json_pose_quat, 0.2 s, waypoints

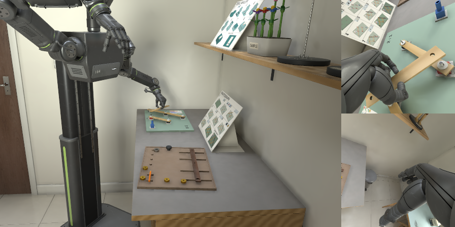R 452 -305 582, 0 0 -100, 100 0 0, 81, tips 13 -10 103, 18 89 104, 3 90 105, -11 90 102, -24 88 86. L 56 625 81, -2 -1 -100, -97 25 2, 11, tips 14 -23 91, 15 -55 92, 6 -38 53, -9 -36 48, -18 -35 43. Base. Camera 1067 -1019 657, -46 83 -30, 87 50 3
{"right": {"position": [0.452, -0.305, 0.582], "rotation": [0.001, -0.707, -0.707, 0.000], "gripper": 0.081, "thumb": [0.013, -0.010, 0.103], "index": [0.018, 0.089, 0.104], "middle": [0.003, 0.090, 0.105], "ring": [-0.011, 0.090, 0.102], "little": [-0.024, 0.088, 0.086]}, "left": {"position": [0.056, 0.625, 0.081], "rotation": [0.011, 0.613, -0.790, -0.003], "gripper": 0.011, "thumb": [0.014, -0.023, 0.091], "index": [0.015, -0.055, 0.092], "middle": [0.006, -0.038, 0.053], "ring": [-0.009, -0.036, 0.048], "little": [-0.018, -0.035, 0.043]}, "base": [0.000, 0.000, 0.000]}

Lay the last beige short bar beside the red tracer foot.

{"right": {"rotation": [0.001, -0.707, -0.707, 0.001]}, "left": {"position": [0.046, 0.625, 0.056], "rotation": [0.017, 0.607, -0.794, -0.004], "gripper": 0.000, "thumb": [0.015, -0.033, 0.087], "index": [0.016, -0.046, 0.088], "ring": [-0.009, -0.036, 0.047]}}
